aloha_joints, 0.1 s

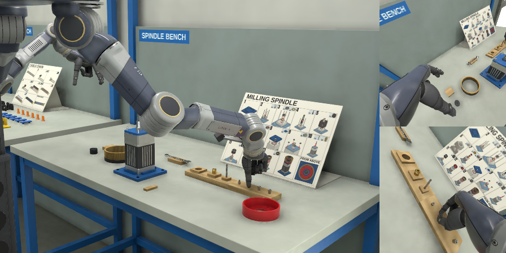R joints 52 47 -58 40 74 -52 -63, 574 -396 885, 0 0 -100, 87 50 0, 0, tips 15 37 124, 17 57 126, 6 44 69, -10 40 61, -21 40 56. L joints 75 51 -51 92 75 -91 -9, 463 350 1151, -9 -33 -94, -97 26 0, 96, tips 15 8 124, 24 -102 126, 6 -102 125, -10 -40 66, -21 -40 59. Torso joints 751. Base. Camera -551 -1220 1382, 70 68 -22, 70 -71 1
[1.301, 0.898, -0.886, 1.609, 1.310, -1.592, -0.160, 0.99, 0.015, 0.008, 0.124, 0.024, -0.102, 0.126, 0.006, -0.102, 0.125, -0.010, -0.040, 0.066, -0.021, -0.040, 0.059, 0.911, 0.823, -1.015, 0.702, 1.292, -0.912, -1.101, 0.00, 0.015, 0.037, 0.124, 0.017, 0.057, 0.126, 0.006, 0.044, 0.069, -0.010, 0.040, 0.061, -0.021, 0.040, 0.056, 0.751, 0.000, 0.000, 0.000]

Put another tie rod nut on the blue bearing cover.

[1.301, 0.897, -0.886, 1.609, 1.310, -1.592, -0.160, 0.99, 0.015, 0.008, 0.124, 0.024, -0.102, 0.125, 0.006, -0.103, 0.125, -0.010, -0.041, 0.066, -0.022, -0.040, 0.059, 0.911, 0.824, -1.014, 0.703, 1.292, -0.913, -1.100, 0.00, 0.016, 0.046, 0.121, 0.017, 0.048, 0.122, 0.006, 0.044, 0.066, -0.010, 0.040, 0.058, -0.021, 0.040, 0.054, 0.751, 0.000, 0.000, 0.000]
